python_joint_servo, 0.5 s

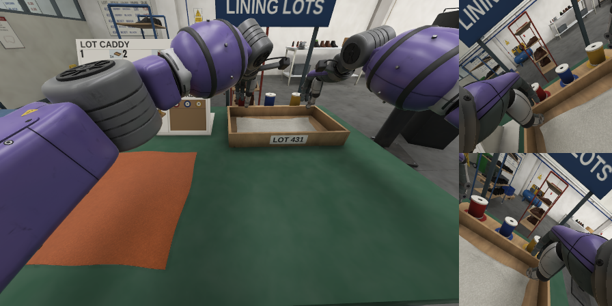R joints 136 32 -80 53 -108 55 -162, 806 -224 87, 25 3 -97, 96 11 25, 29, tips 15 24 125, 21 67 126, 4 68 125, -13 67 122. L joints 139 2 -83 47 52 -70 55, 786 -8 90, 24 2 -97, -97 -11 -24, 26, tips 15 -26 124, 21 -67 125, 4 -67 125, -13 -68 122. Torso joints 198. Base. Camera 235 7 270, 79 6 -60, 8 -100 0
right.servo_j([2.382, 0.554, -1.396, 0.933, -1.887, 0.956, -2.819])
right.gripper.move(0.029)
right.move_thumb(0.015, 0.024, 0.125)
right.move_index(0.021, 0.067, 0.126)
right.move_middle(0.004, 0.068, 0.125)
right.move_ring(-0.013, 0.067, 0.122)
left.servo_j([2.428, 0.031, -1.456, 0.816, 0.902, -1.217, 0.968])
left.gripper.move(0.026)
left.move_thumb(0.015, -0.026, 0.124)
left.move_index(0.021, -0.067, 0.125)
left.move_middle(0.004, -0.067, 0.125)
left.move_ring(-0.013, -0.068, 0.122)
torso.move(0.198)
base.move(0.000, 0.000, 0.000)

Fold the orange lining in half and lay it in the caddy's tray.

right.servo_j([2.444, 0.650, -1.440, 1.447, -2.023, 1.176, -2.377])
right.gripper.move(0.024)
right.move_thumb(0.015, 0.027, 0.124)
right.move_middle(0.004, 0.066, 0.125)
left.servo_j([2.517, 0.331, -1.307, 1.162, 1.124, -1.489, 1.059])
left.gripper.move(0.024)
left.move_thumb(0.015, -0.027, 0.125)
left.move_index(0.021, -0.066, 0.126)
left.move_middle(0.004, -0.066, 0.125)
left.move_ring(-0.013, -0.067, 0.122)
torso.move(0.199)
